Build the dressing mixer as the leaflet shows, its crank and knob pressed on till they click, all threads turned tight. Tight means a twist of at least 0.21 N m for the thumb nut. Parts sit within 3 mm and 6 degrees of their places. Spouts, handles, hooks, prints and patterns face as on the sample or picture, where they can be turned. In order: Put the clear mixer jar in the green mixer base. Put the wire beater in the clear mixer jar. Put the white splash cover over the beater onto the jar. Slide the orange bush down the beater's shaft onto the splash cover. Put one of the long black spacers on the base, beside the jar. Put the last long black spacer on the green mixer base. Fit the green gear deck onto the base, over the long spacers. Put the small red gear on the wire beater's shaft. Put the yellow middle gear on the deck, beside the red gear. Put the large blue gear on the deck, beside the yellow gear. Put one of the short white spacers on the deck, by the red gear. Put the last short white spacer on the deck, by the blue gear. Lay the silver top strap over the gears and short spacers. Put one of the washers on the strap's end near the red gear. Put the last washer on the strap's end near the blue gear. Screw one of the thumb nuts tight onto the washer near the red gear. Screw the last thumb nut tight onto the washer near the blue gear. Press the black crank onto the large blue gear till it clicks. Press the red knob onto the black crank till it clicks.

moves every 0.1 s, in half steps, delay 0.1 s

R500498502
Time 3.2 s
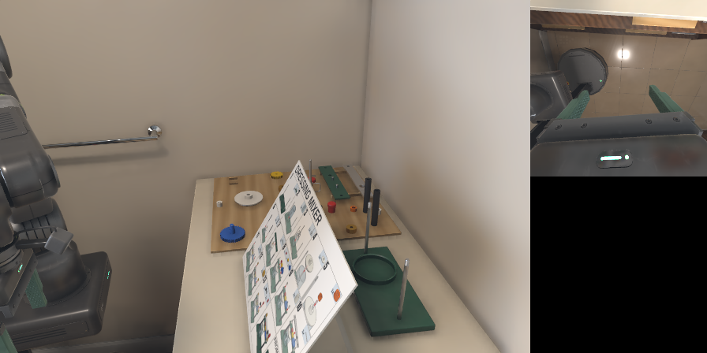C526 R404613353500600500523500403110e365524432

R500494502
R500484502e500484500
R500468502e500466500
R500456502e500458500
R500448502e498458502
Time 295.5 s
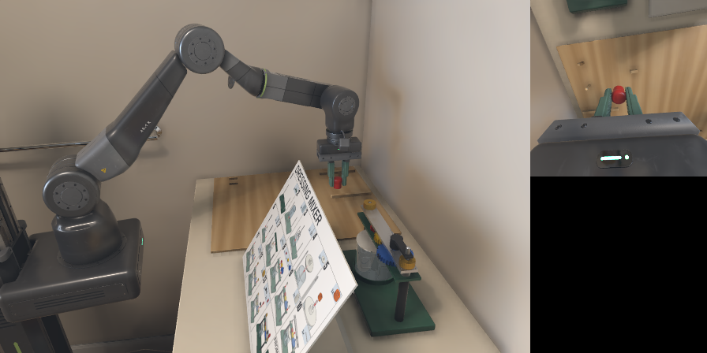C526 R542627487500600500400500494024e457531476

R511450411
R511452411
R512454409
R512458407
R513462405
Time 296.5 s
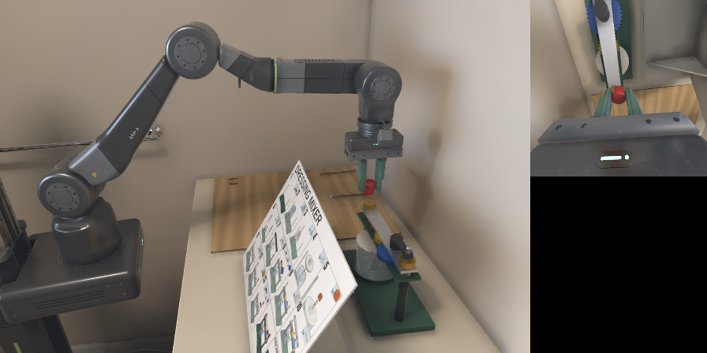C526 R550606437500600500400500494024e460530454

R513484401
R513486401
R513488403
R512488407
R510490420
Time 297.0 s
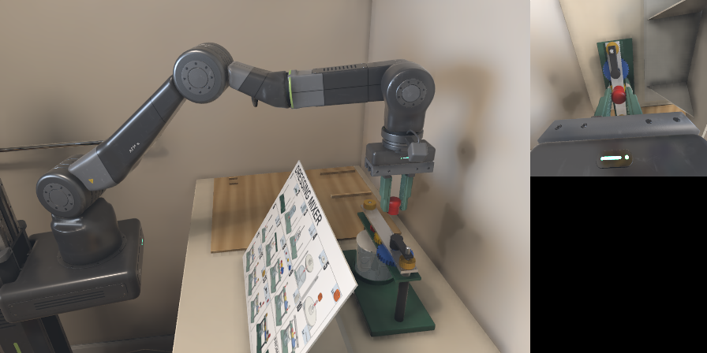C526 R555602407500600500400500494024e468543437

R507496438
R502504464
R500510486
R499508496
hold
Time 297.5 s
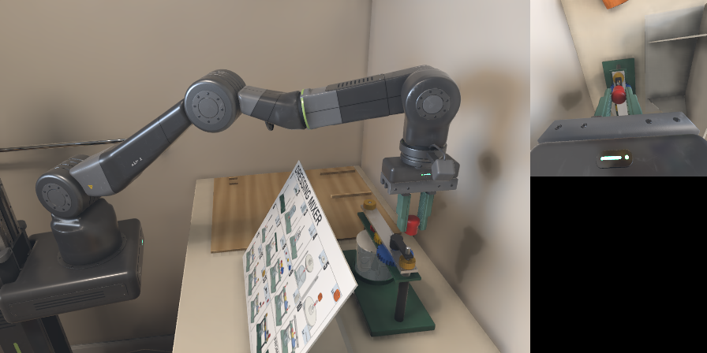C526 R557603395500600500400500494024e471550432

R496498501
hold
hold
hold
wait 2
R497498504
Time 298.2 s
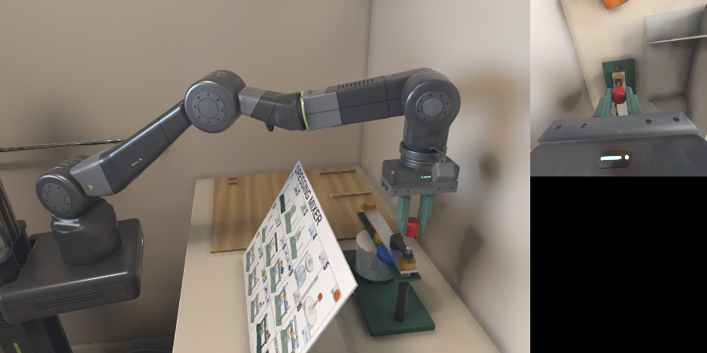C526 R556603394500600500400500494024e471550432

R497498506
hold
hold
R496498501
hold
R496500501
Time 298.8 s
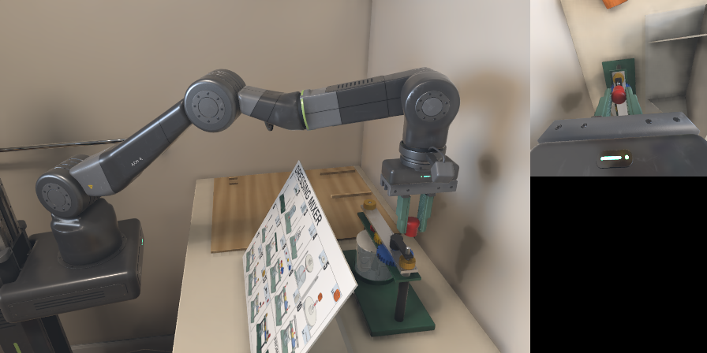C526 R556603395500600500400500494024e471550432

R498504502
R498508502
R498510502
R498508502
R498508502
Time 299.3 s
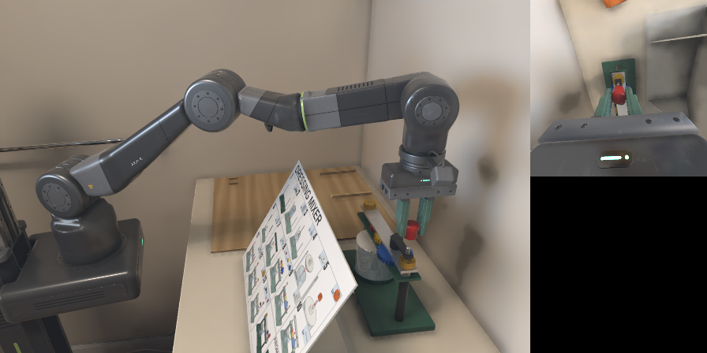C526 R556605395500600500400500494024e471550432

R498510502
R498510502
R496508501
R496508501
R498508502
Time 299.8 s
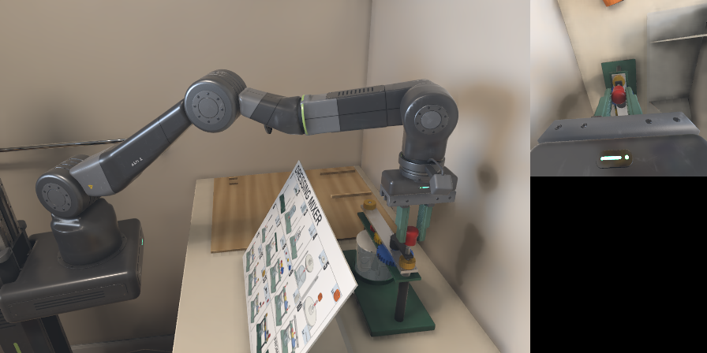C526 R557608395500600500400500494024e471550432

R498508502
R498508502
R496508501
R496510501
R498508502
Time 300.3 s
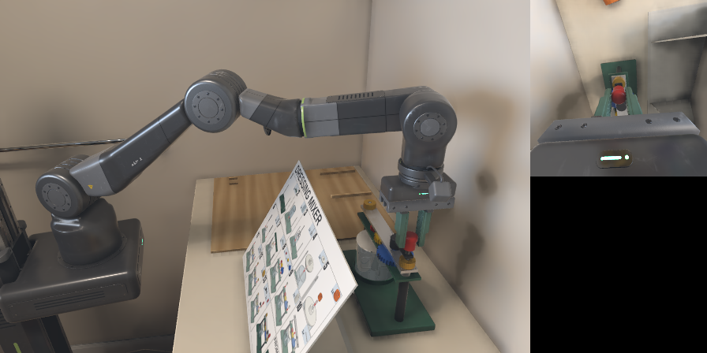C526 R557611395500600500400500494024e471550432

R498508502
R498508502
R498508502
R498510502
R497512504
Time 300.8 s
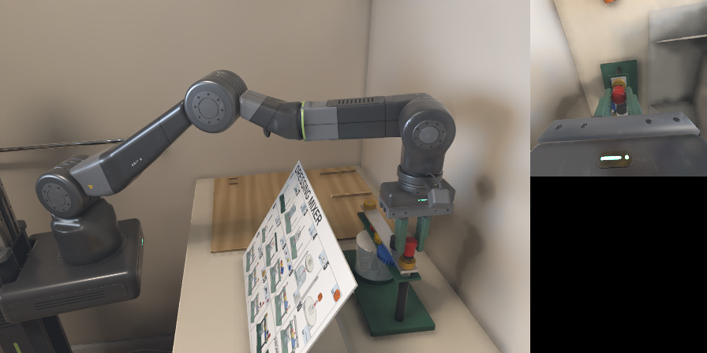C526 R557614395500600500400500494024e471550432

R497516504
R497520504
R497526504
R497530504
R500498502500500500500
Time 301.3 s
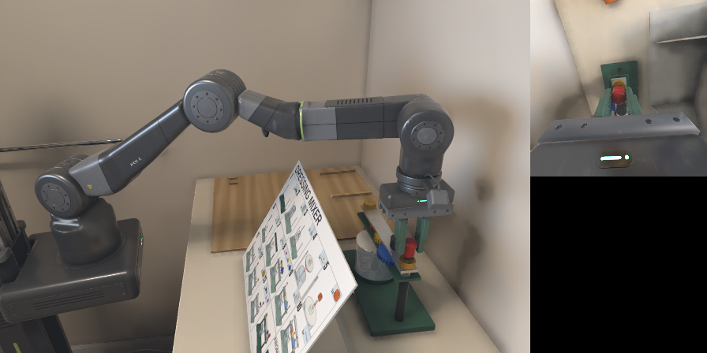C526 R557614394501600499400501495024e471550432

R497498506
R497498504500500500500
hold
hold
hold
